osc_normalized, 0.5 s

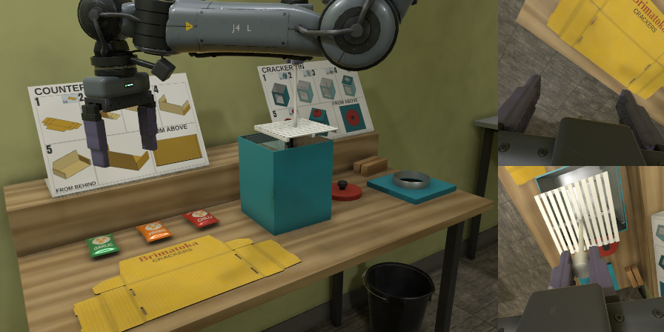R 469 -95 1242, 0 0 -100, 81 -58 0, 21. L 527 409 1133, 0 0 -100, 0 -100 0, 94. Base. Camera -4 863 1320, 51 -80 -31, -85 -53 -3

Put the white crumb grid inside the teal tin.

[0.143, 0.065, -0.327, -0.007, -0.002, 0.000, 1.00, 0.000, 0.000, 0.000, 0.000, 0.000, 0.000, -1.00, 0.000, 0.000, 0.000]
